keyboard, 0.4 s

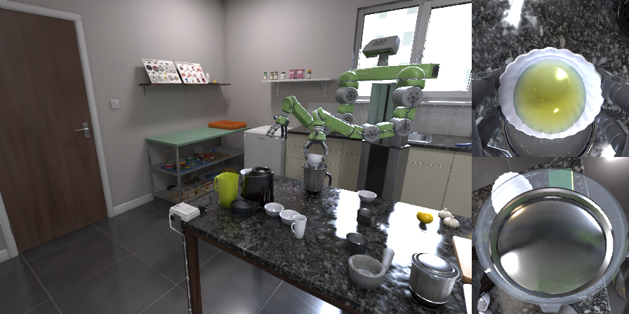R 280 337 1686, -34 94 -5, 74 30 60, 126, tips 18 -77 145, 18 80 143, -18 80 143, -18 -78 144. L 445 389 1339, -16 90 -40, -93 0 38, 75, tips 19 48 147, 18 -44 147, -18 -44 147, -18 44 146. Base. Camera 628, 0 27 96, 100 1 0

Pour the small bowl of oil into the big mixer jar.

R> x1 middle 0 -1 0 L> d2 r1 w5 k14 j6 x15
